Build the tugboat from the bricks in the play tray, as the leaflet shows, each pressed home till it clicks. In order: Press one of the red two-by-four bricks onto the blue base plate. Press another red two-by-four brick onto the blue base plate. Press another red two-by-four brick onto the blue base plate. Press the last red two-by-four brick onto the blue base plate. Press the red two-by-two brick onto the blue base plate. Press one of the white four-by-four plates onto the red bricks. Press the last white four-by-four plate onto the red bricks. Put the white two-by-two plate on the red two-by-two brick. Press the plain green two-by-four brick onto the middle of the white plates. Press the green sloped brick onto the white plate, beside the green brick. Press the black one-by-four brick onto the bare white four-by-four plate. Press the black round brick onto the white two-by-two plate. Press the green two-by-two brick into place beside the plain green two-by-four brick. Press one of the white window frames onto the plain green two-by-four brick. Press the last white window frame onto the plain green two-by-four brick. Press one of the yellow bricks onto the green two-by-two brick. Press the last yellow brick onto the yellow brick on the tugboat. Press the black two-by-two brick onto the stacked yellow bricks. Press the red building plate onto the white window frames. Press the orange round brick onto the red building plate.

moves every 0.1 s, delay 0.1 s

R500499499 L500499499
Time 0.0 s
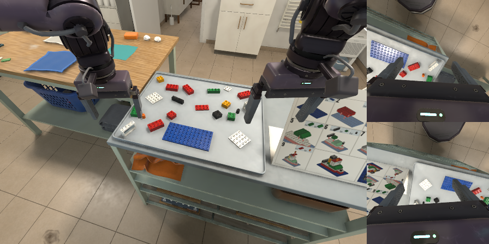C548 R552572316500600500400500497110e601495256 L456587332500600500400500496110e406505277

R500497499 L500497499
R500492498e499492502 L500492499e501493502
R499485498e499485503 L500485498e501485502
R499480499e498480502 L500480498e501481501
R500475499e497478500 L499475498e502479500
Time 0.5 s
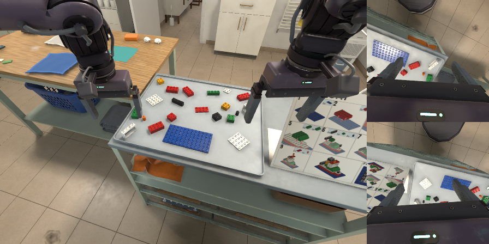C548 R552572316500600500400500497110e601496256 L456587332500600500400500496110e406506277

R500475498e497478501 L499475499e502479501
R500478498e498479502 L500478499e502480502
R500481499e499480503 L500481499e502481502
R500481500e499480503 L500481499e502481502
R500479499e498480502 L500480499e501481502
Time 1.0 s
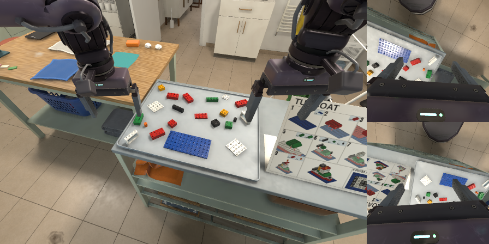C548 R552571316500600500400500497110e600495255 L456585332500600500400500496110e406506276

R500480498e499480502 L500480498e501481502
R499479498e499480503 L500479498e501480502
R499479499e498479503 L500479499e502480502
R500480499e498480502 L500480499e502481502
R500485499e500482503 L499485499e501483503
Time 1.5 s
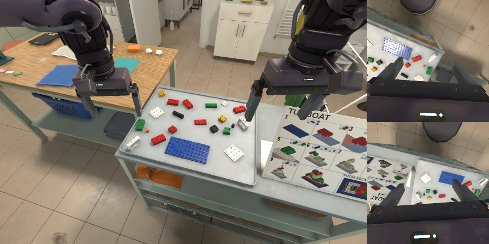C548 R552571316500600500400500497110e600495255 L456585332500600500400500496110e406506276

R500492499e501487505 L499492499e500488503
L500497499
hold
L500499498
R500498498
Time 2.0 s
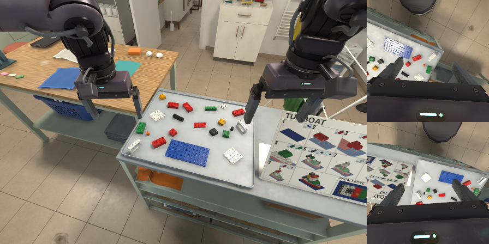C548 R552573316500600500400500497110e601495256 L456587332500600500400500496110e406505277

hold
hold
L499502499500501499500
L499506498499503498500
R499499499 L498511497499506497500
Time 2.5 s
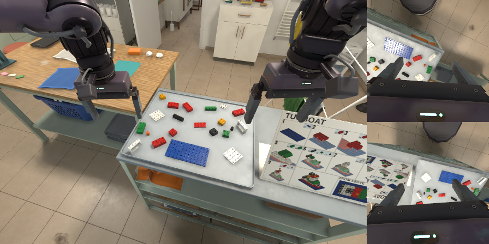C548 R552572316500600500400500497110e601495256 L456588332501600499400501497110e405506277

L497516496499508495500e488516504
L496521495498510493500e483521504
L495525493498512492500e482523503
L494529491499513491500e479527501
L494532489500514490500e477531498
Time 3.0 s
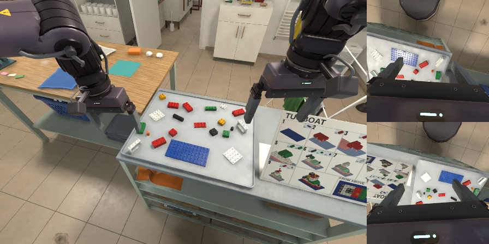C548 R552572316500600500400500497110e601495256 L454600330512599495402513516110e398515278

L493534487500514489500e476533494
L493536484501514489500e476534490
L492539481503515488500e475537485
L490540479505514488500e475538479
L488540476506513489500e477536474
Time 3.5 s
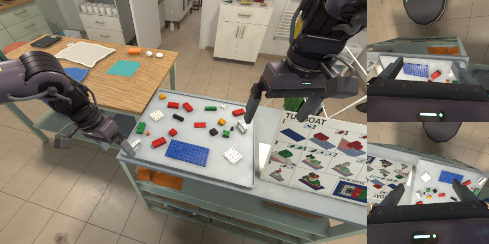C548 R552572316500600500400500497110e601495256 L450621322532594491416532543110e384533272

L486539472507512490500e479533468
L484538469508511491500e481532462
L482537466510510493500e484527456
L479535463510510495500e489519454
L476532460510509498500
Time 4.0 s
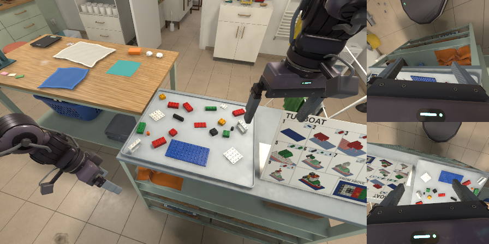C548 R552572316500600500400500497110e601494256 L441643305546589497434537565110e372551252

L474529458510508501500
L472525456510508503500e498500450
Re499498503 L470521454509508506500e503491452
L468517453508508508500e507484455
L467513452506508510500e509481459
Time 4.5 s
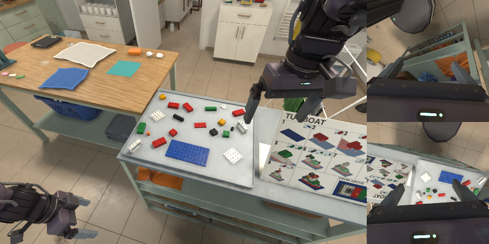C548 R552573316501600500400501497110e601494257 L425658282541591506444520580110e370554223

L467508453504508511500e511478463
L468503455503509512500e513476468
L470500456502509513500e514472474
L471497458500509512500e514472480
L473494462499509511500e515475482
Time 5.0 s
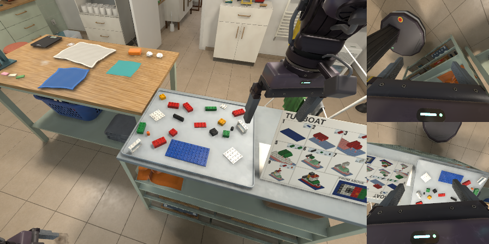C548 R552572316501600500400501497110e601495257 L406661257521597507456503590110e377540203

L476492466498509511500e514476486
L479492470498508510500e513478491
L482492475498507508500e511481494
L486492480498505506500e509485496
L490493485498504505500
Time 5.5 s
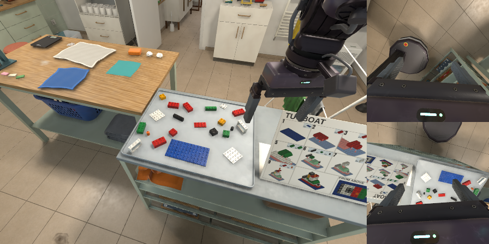C548 R552572316501600500400501497110e601495257 L393656240504600502470500596110e385527196

L494496490499503504500
L497498494
hold
hold
hold
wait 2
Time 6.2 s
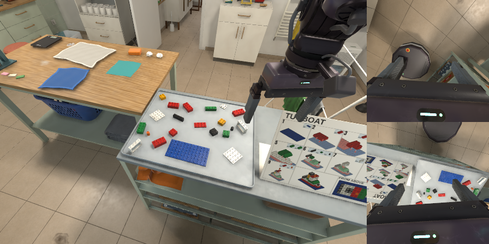C548 R552573316501600500400501497110e601495257 L390655237500600500474500596110e387523195

L502499499
hold
hold
L501499499
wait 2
B501501496
B501502490
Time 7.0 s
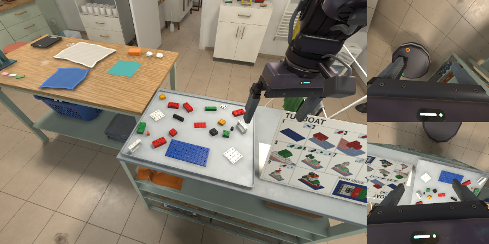C548 R552572316501600500400501497110e601495257 L391655237500600500474500596110e387523195

B502503482
B504505474
B506507466
B506508459
B507509453
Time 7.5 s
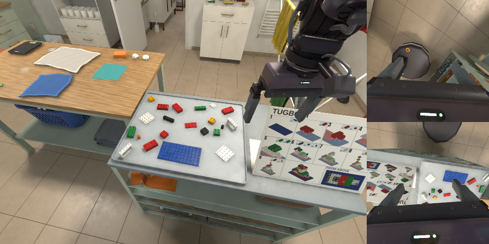C548 R552573317501600500400501497110e600495259 L391655237500600500474500596110e388523193

B508510447
L501499498 B509511441
B510512435
B511513431
B511514428
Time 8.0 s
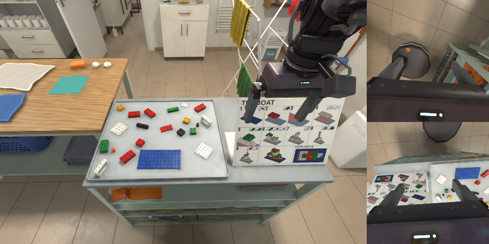C548 R552572317500600500400501497110e600495260 L391655237500600500474500596110e389523191

B512514425
B512514422
B513515420
B513515420
B513515420
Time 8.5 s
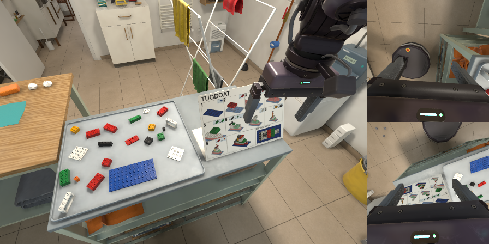C548 R552572317500600500400500497110e600495260 L391655237500600500474500596110e389523191

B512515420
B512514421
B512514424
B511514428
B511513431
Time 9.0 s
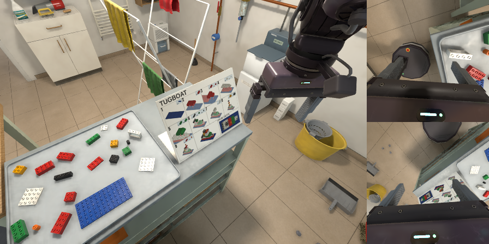C548 R552573316500600500400500497110e601495260 L391655237500600500474500596110e389523191

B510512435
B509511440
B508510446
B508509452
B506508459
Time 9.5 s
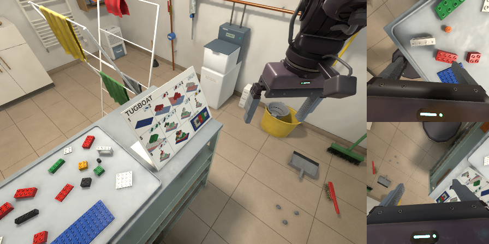C548 R552573316501600500400501497110e601495259 L391655237500600500474500596110e388523192

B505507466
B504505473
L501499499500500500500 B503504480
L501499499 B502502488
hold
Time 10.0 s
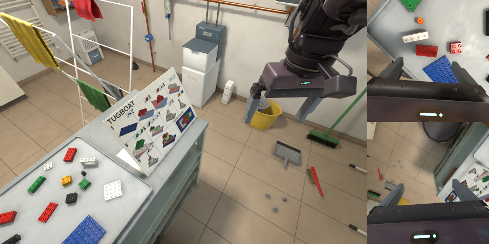C548 R552572316501600500400501497110e601495257 L391655237500600500474500596110e388523194

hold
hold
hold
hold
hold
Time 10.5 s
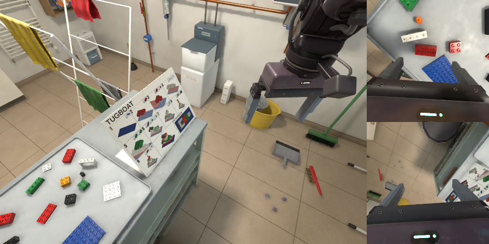C548 R552572316501600500400501497110e601495257 L391655237500600500474500596110e387523195

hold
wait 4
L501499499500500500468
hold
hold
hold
